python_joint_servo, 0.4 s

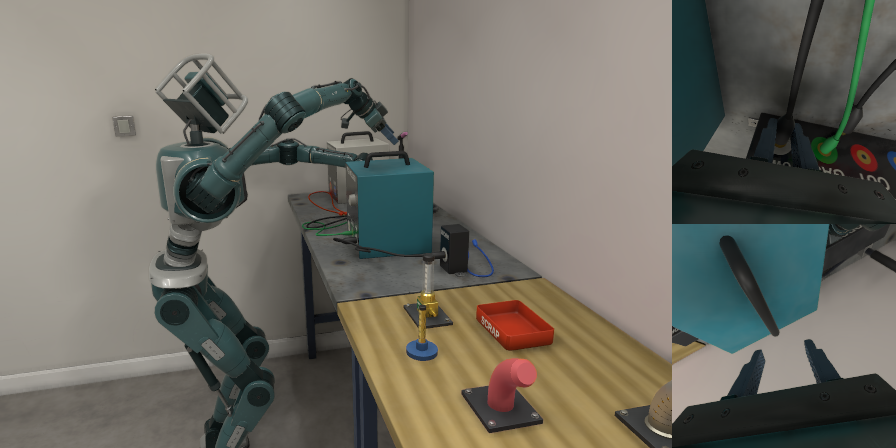R joints 135 17 -119 72 107 -57 64, 635 -76 1248, 69 14 -71, 10 95 29, 56. L joints 91 19 -99 55 80 -63 39, 689 145 935, 42 -1 -91, 3 100 0, 20. Torso joints 379. Base. Camera 93 -1645 1487, 21 93 -30, 97 -23 -3
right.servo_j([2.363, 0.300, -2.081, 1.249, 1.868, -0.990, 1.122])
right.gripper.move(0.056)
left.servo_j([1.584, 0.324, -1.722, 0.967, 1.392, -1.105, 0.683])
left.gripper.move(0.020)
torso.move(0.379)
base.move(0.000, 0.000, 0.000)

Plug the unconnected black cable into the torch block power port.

right.servo_j([2.360, 0.299, -2.080, 1.245, 1.869, -0.990, 1.119])
left.servo_j([1.577, 0.304, -1.717, 0.922, 1.389, -1.090, 0.662])
left.gripper.move(0.000)
